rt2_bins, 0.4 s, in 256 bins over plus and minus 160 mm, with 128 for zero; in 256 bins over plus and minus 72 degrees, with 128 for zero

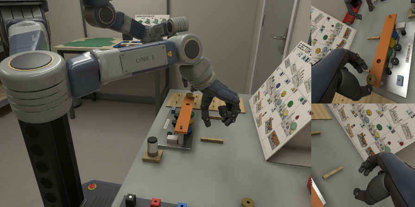R 570 -134 111, 0 0 -100, 88 47 0, 38, tips 15 21 124, 24 73 125, 7 73 125, -10 40 66, -21 39 59. L 468 116 116, 0 0 -100, -69 73 0, 35, tips 15 -22 124, 23 -72 126, 6 -71 125, -10 -40 66, -21 -39 59. Base. Camera 544 -718 426, -22 88 -42, 97 24 -2

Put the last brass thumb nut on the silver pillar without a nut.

0 161 49 121 128 128 142 155 128 128 128 128 128 128 128 128 128 128 128 128 128 128 128 128 128 128 128 128 128 162 128 128 128 128 128 128 128 128 128 128 128 128 128 128 128 128 128 128
